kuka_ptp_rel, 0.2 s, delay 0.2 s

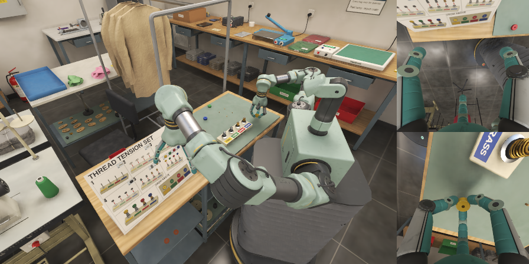R joints 75 110 -76 136 -119 105 -149, 209 -474 857, 0 0 -100, 79 -62 0, 21, tips 0 -19 146, 17 9 146, -16 9 146. L joints 129 32 -103 78 -109 133 -99, 503 214 1125, 0 0 -100, -9 -100 0, 142, tips 0 82 147, 71 -41 147, -71 -41 147. Torso joints 250. Base. Camera 306 666 1664, 20 -73 -66, -97 -24 -3

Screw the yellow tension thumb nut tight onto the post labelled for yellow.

R: PTP_REL {A1 -0.08, A2 -10.03, A3 5.91, A4 -0.04, A5 -2.92, A6 8.60, A7 -1.63}
R: GRIP(6.7)
L: PTP_REL {A1 0.04, A2 0.03, A3 0.03, A4 0.10, A5 0.01, A6 0.01, A7 0.07}
